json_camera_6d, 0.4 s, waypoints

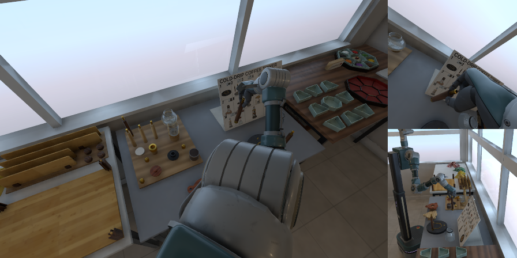R 218 -119 761, 0 60 80, -25 -77 58, 7, tips 15 31 124, 16 60 125, 7 45 63, -10 43 56, -22 42 50. Base. Head -61 53. Camera 804, 0 -60 -80
{"arm": {"position": [0.218, -0.119, 0.761], "rotation": [-0.969, 0.200, -0.146, -0.248, -0.772, 0.585], "gripper": 0.007, "thumb": [0.015, 0.031, 0.124], "index": [0.016, 0.060, 0.125], "middle": [0.007, 0.045, 0.063], "ring": [-0.010, 0.043, 0.056], "little": [-0.022, 0.042, 0.050]}, "base": [0.000, 0.000, 0.000], "head": [-1.070, 0.921]}

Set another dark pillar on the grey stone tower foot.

{"arm": {"position": [0.329, -0.074, 0.775], "rotation": [-0.969, 0.201, -0.142, -0.246, -0.772, 0.586], "gripper": 0.000, "thumb": [0.017, 0.045, 0.119], "index": [0.017, 0.047, 0.121], "middle": [0.007, 0.045, 0.063], "ring": [-0.010, 0.043, 0.056], "little": [-0.022, 0.042, 0.051]}, "base": [0.000, 0.000, 0.000], "head": [-1.069, 0.921]}
